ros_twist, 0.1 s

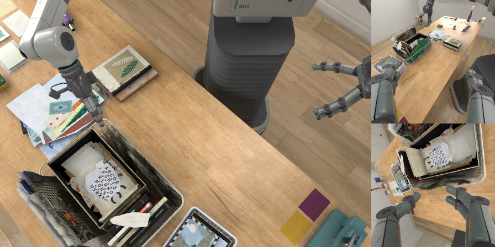R 513 -535 1049, 47 28 -84, -73 -42 -54, 50, tips 0 -34 146, 12 33 147, -12 33 147. L 501 67 1191, -8 -84 -54, -98 16 -10, 126, tips 0 75 145, 12 -74 147, -12 -74 147. Camera 885 -278 1847, -40 0 -92, 0 100 0

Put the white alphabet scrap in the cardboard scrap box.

finished: true
